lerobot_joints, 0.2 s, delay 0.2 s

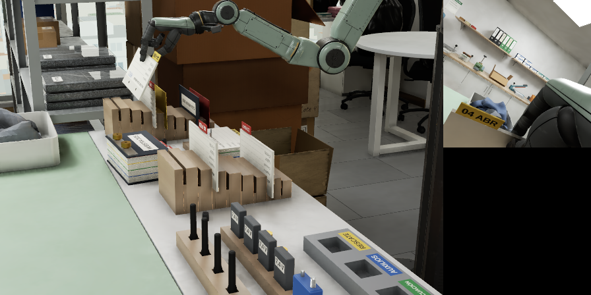R joints -15 22 97 6 -48 -2, 778 227 276, 52 23 -82, 79 22 57, 0, tips 19 47 148, 22 64 150, 8 53 76, -13 51 68. Torso joints 710. Base. Camera 286 1945 583, 15 -94 -31, -99 -16 -1
{"j1.pos": -14.8, "j2.pos": 21.9, "j3.pos": 97.3, "j4.pos": 5.9, "j5.pos": -47.8, "j6.pos": -1.6, "grip.pos": 0, "thumb_x.pos": 19.2, "thumb_y.pos": 47.3, "thumb_z.pos": 147.7, "index_x.pos": 22.2, "index_y.pos": 63.9, "index_z.pos": 149.5, "middle_x.pos": 8.3, "middle_y.pos": 53.4, "middle_z.pos": 76.0, "ring_x.pos": -13.4, "ring_y.pos": 50.7, "ring_z.pos": 67.8, "t1.pos": 709.6, "forward.pos": 0.0, "left.pos": 0.0, "turn_left.pos": 0.0}

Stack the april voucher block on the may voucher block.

{"j1.pos": -17.9, "j2.pos": 8.4, "j3.pos": 99.0, "j4.pos": 7.1, "j5.pos": -18.8, "j6.pos": -0.7, "grip.pos": 0, "thumb_x.pos": 24.4, "thumb_y.pos": 83.0, "thumb_z.pos": 129.9, "index_x.pos": 29.8, "index_y.pos": 28.7, "index_z.pos": 128.8, "middle_x.pos": 8.2, "middle_y.pos": 53.4, "middle_z.pos": 75.8, "ring_x.pos": -13.4, "ring_y.pos": 50.7, "ring_z.pos": 67.7, "t1.pos": 709.7, "forward.pos": 0.1, "left.pos": 0.0, "turn_left.pos": 0.0}
